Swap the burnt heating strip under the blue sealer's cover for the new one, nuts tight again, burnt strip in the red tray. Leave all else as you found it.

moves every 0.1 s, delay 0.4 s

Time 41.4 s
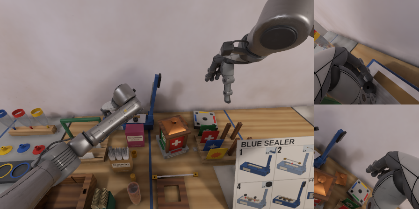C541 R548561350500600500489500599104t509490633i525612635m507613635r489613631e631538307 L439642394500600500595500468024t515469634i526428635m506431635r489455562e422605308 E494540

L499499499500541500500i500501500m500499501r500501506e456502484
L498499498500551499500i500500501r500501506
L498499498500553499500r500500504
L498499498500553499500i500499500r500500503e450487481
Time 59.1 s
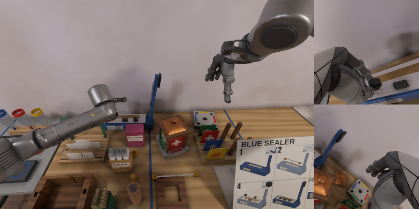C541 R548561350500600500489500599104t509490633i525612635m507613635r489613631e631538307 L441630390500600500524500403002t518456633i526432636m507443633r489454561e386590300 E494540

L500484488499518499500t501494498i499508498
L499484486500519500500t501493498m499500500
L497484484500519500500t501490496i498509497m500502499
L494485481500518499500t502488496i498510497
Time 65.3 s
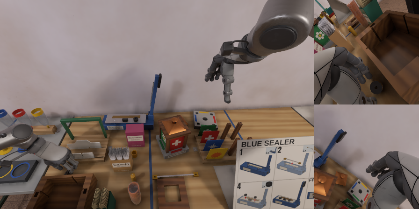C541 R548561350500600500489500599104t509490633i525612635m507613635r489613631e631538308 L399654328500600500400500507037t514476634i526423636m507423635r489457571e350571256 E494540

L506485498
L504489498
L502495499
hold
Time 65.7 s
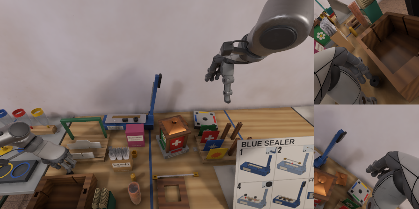C541 R548561350500600500489500599104t509490633i525612635m507613635r489613631e631538308 L398651328500600500400500507037t514476634i526423636m507423635r489457571e350569255 E494540

hold
L506489506t500501500i500499500m500498500
L514478513500499499500t500502500i500498500
L520469519m500498500
L524464523500498499500
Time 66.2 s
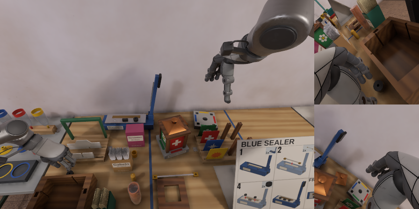C541 R548561350500600500489500599104t509490633i525612635m507613635r489613631e631538308 L399649328500600500400500507037t514476634i526423636m507423635r489457571e349568255 E494540

L527463526500498499500e508494527
L530464527500498499500
L534468529500497499500
L537473530500497498500
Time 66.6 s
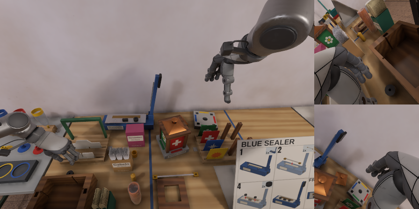C541 R548561350500600500489500599104t509490633i525612635m507613635r489613631e631538308 L405639334501600500400501506040t514477634i526421636m507421635r489457571e351566262 E494540

L539480531500497499500
L542487531501497499500
L543494531501497500500
L544500532501497500500e529508538
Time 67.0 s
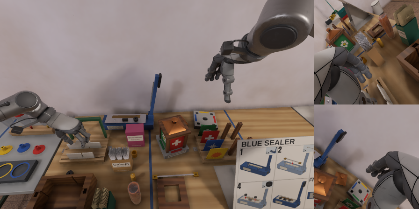C541 R548561350500600500489500599104t509490633i525612635m507613635r489613631e631538308 L418625347502600499400502502040t514477634i526421636m507421635r489457571e356565275 E494540

L543506533501497500500
L541510534501497500500
L539514534501497501500
L537518535501497501500
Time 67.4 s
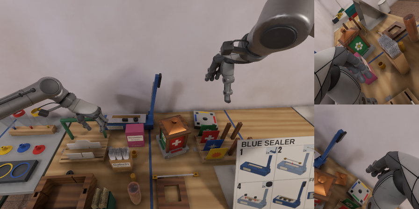C541 R548561350500600500489500599104t509490633i525612635m507613635r489613631e631538308 L436620360503600499400503498040t514477634i526421636m507421635r489457571e367568291 E494540

L533520534
L530521532502498501500
L524520528502498501500
L520517523501498501500
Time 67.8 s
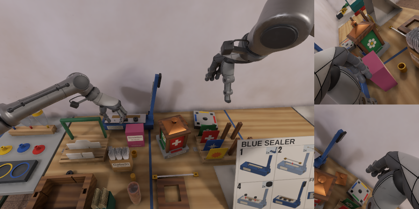C541 R548561350500600500489500599104t509490633i525612635m507613635r489613631e631538307 L453625376502600499400502493040t514477634i526421636m507421635r489457571e383573305 E494540

L514514518
L510510513
L505505506
hold
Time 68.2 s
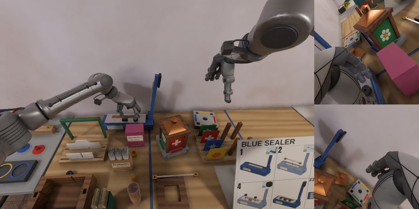C541 R548561350500600500489500599104t509490633i525612635m507613635r489613631e631538307 L465633389501600499400501491040t514477634i526421636m507421635r489457571e399577315 E494540

hold
hold
hold
L499500499
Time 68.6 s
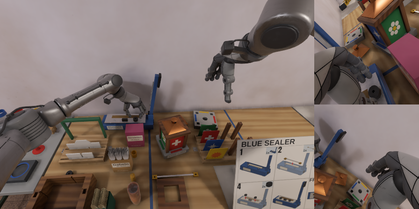C541 R548561350500600500489500599104t509490633i525612635m507613635r489613631e631538307 L469637394500600499400500490040t514477634i526421636m507421635r489457571e405577317 E494540

L498500499
hold
hold
hold
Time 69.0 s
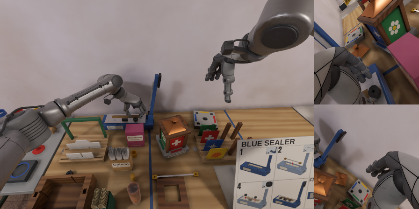C541 R548561350500600500489500599104t509490633i525612635m507613635r489613631e631538307 L469637394500600500400500490040t514477634i526421636m507421635r489457571e405578317 E494540

L499505498t501496500i500505500m500503500
L499511498t500497500i499503500m500501500e505502501
L499512499t501488498i499507499m500505499r500500498
L499509499t500498500i500502500m500502500r500500501
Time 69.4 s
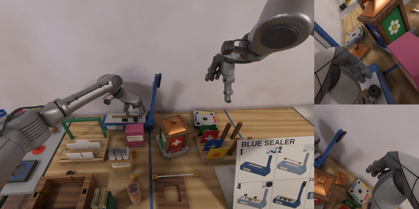C541 R548561350500600500489500599104t509490633i525612635m507613635r489613631e631538307 L469637394500600500400500490040t514477634i526421636m507421635r489457571e405578317 E494540

L499505498t500495499i500504499m500503499r499500500
Lt499504501i500499500m500501501r500500501
hold
Lt500502501i500500501
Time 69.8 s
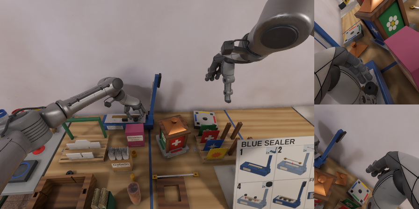C541 R548561350500600500489500599104t509490633i525612635m507613635r489613631e631538307 L469642394500600500400500490027t515469633i525427635m507425635r489457570e405579317 E494540

Lt501496500i500505500m500504500
Lt501492500i500509500m500507500
Lt502490500i500506500m500509500
Lt500501500i500502500m500501500
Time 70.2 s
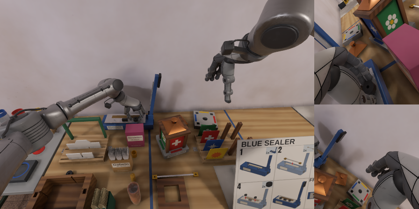C541 R548561350500600500489500599104t509490633i525612635m507613635r489613631e631538307 L469643394500600500400500490030t515473634i525427635m507426636r489457571e405579317 E494540

Lt501490497i499506498m500505497r500500499
Lt502480493i498511496m500509495r500500497
Lt502476491i498513495m499511494
L499499499500496501500t502477492r500500497
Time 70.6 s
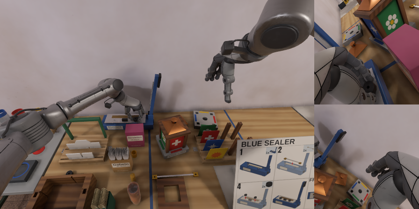C541 R548561350500600500489500599104t509490633i525612635m507613635r489613631e631538307 L469643394500600500400500490022t515469635i526431636m507431637r489457571e405579317 E494540

L499499499500480501500t502476492i498514496m499512496r500500497
L498499499501464501500t502476492i498514496r500500497
L498499498501456500500t502474490m500513495r500500497
L499499498501455499500t503473490i497516495m500514494r500499497
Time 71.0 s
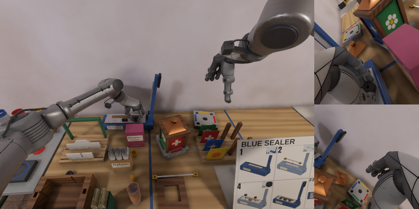C541 R548561350500600500489500599104t509490633i525612635m507613635r489613631e631538307 L469643394500600499401500488019t516467634i526432635m506431635r489457568e405579317 E494540

L500499499501454499500t502473490r500499497
L500499499501453500500t502473490r500499497
L499499499501453500500t503473489
L499499499501453500500t503472489r500499498
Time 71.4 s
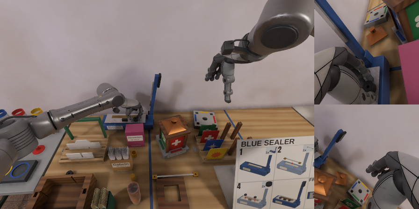C541 R548561350500600500489500599104t509490633i525612635m507613635r489613631e631538307 L469643394499600499424499435019t516466634i526432636m507431635r489456564e395583310 E494540

L499499499501453500500t503472489r500498499
L499499500501453501500t503473489
L499499500500453501500t503472489
L499499499500455501500t502479493i498511496m499510496
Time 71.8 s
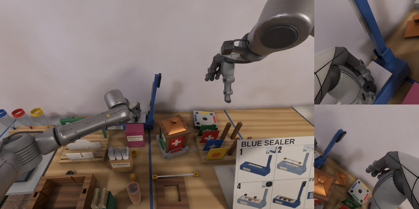C541 R548561350500600500489500599104t509490633i525612635m507613635r489613631e631538307 L469643394500600499482499402018t516466634i526433636m507431635r489455561e400595307 E494540

L499499499500464501500t501492498i499503499m500503499
L499499499500479501500t500499500i500499500m500499500
L498499499500509501500t500499500i500499500e492495501
L498499499500536501500t500499500i500499500m500499500
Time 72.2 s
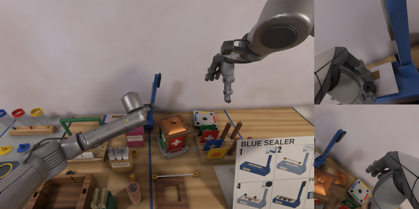C541 R548561350500600500489500599104t509490633i525612635m507613635r489613631e631538307 L469643394501600500549500413019t516467634i526433636m507432635r489453560e417603309 E494540

L497499498500549500500t500499499i500499500m500499500
L498499498500552499500t500501499i500497500m500496500e452484492
L500499498500553499500t499504499i500493500m500495500r500502503
L500499498500553499500t499505500i499494499r500503506
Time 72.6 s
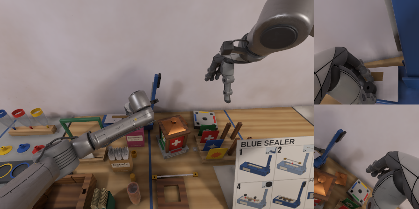C541 R547561350500600500489500599104t509490633i525612635m507613635r489613631e630538307 L469643394499600500543500410023t515470635i526431636m507430635r489453560e416603309 E494540

L500499498499553499500t500502500i499497499m500499500r500503507
L499498499499553498500i500501500r500501506
L499497500500550498500r500500505
L498497500500548498500
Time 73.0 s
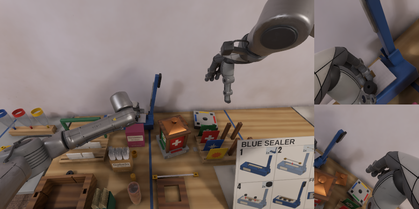C541 R548561350500600500489500599104t509490633i525612635m507613635r489613631e631538307 L469643394498600500470499405032t515473634i526425636m507426635r489456563e399594307 E494540

L499497500500548499500
L501496500500548498500i500502500m500501500
L502497498500540498500t500497501i500502500m500505500
L502497497499527498500t501493501m500508500
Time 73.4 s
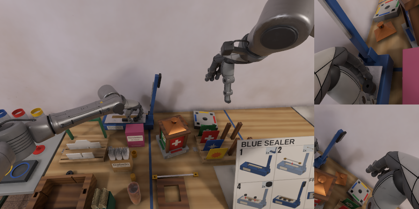C541 R548561350500600500489500599104t509490633i525612635m507613635r489613631e631538307 L468644394498600500414498450031t515473634i526426636m507426635r489457571e397580312 E494540

L500498498500499500500t502491501m500510500
L499498499500469501500t501495500i500502500m500501500
L497499497500454500500t501492497i499506499m500503498r500500499
L499499496501452499500t501483493i498511497m499509495r500500497e470518478
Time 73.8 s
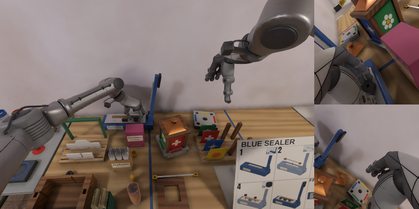C541 R548561350500600500489500599104t509490633i525612635m507613635r489613631e631538307 L468643394500600500400500504026t515470635i526427636m507429636r489457571e409577319 E494540

L501499497501452499500t502476489i498515495m499515492e483527479
L502499498501451499500t502477491m499515493r500500497
L502498498502450499500t502476491i498516495m500515494r500500497
L502498498502449499500t502476491i498515496m500513495r500500497
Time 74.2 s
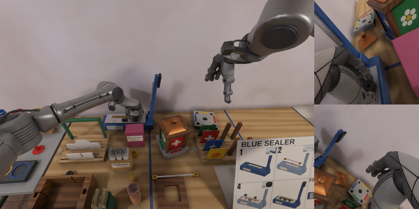C541 R548561350500600500489500599104t509490633i525612635m507613635r489613631e631538307 L468643394498600499413498451019t516464634i526428636m507431636r489456570e397580312 E494540

L502498498502449499500t502475491i498514496r500500497
L502498499501448500500t502474490r500499497
L502498499501448501500t502474490r500499497
L502498500501448501500t502475491i498512496m499511495e551512511
